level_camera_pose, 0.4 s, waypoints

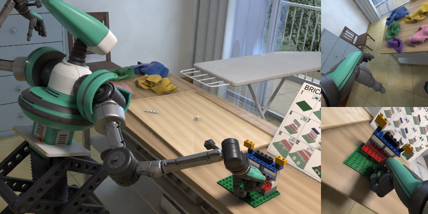R 296 706 998, 1 100 1, 78 -2 62, 4, tips 18 33 106, 19 59 108, 6 44 63, -10 43 56, -22 42 51. L -571 430 1816, -2 100 -1, -35 -2 -94, 96, tips 15 12 123, 21 -106 124, 4 -106 125, -13 -107 122, -28 -104 102. Base. Camera 719, 2 39 92, 100 -5 0
R574677499501600501578498562004t500500500i500500500m500500500r500500500l500500500 L357608704498600499465498406096t500500500i500500500m500500500r500500500l500500500 B500500500

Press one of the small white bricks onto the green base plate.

R575677499501600501578498562000t501510496i502489495 L357607704
